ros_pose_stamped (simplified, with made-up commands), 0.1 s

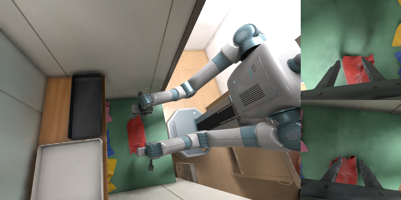R 620 -46 837, 12 4 -99, -99 1 -12, 59. L 612 191 839, 12 -7 -99, 99 1 12, 72. Base. Camera 696 257 1850, -16 -38 -91, -98 13 12
right_pose: {position: {x: 0.6202, y: -0.0457, z: 0.8372}, orientation: {x: -0.704, y: 0.707, z: -0.028, w: 0.054}}
right_gripper: {position: 0.0593}
left_pose: {position: {x: 0.6119, y: 0.1907, z: 0.8386}, orientation: {x: 0.702, y: 0.708, z: 0.017, w: 0.068}}
left_gripper: {position: 0.0724}
base: {forward: 0.0000, left: 0.0000, turn_left: 0.000}

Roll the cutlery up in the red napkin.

right_pose: {position: {x: 0.6198, y: -0.0460, z: 0.8206}, orientation: {x: -0.705, y: 0.708, z: -0.024, w: 0.042}}
left_pose: {position: {x: 0.6115, y: 0.1901, z: 0.8228}, orientation: {x: 0.703, y: 0.709, z: 0.018, w: 0.051}}
